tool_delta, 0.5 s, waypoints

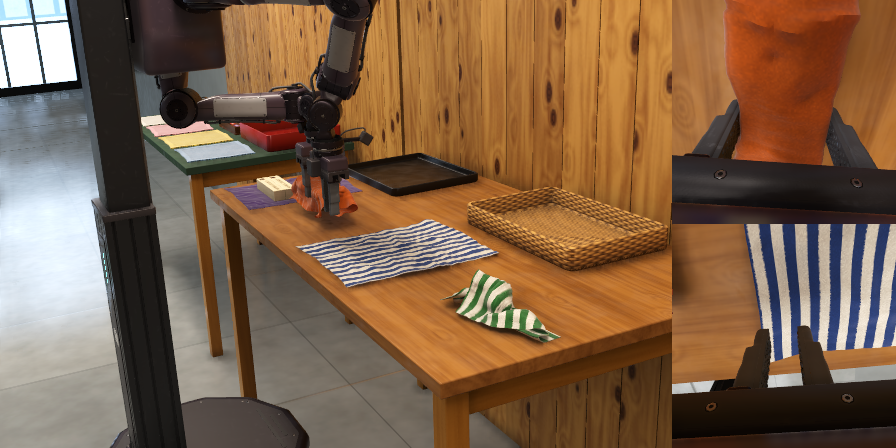R -41 496 1678, 0 100 1, 37 1 -93, 23. L -65 518 1912, 0 100 0, 92 0 38, 66. Base. Camera 588, -2 30 95, 100 6 0

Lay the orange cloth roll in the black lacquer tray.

R500500500 L534571483500500500498 B500500500
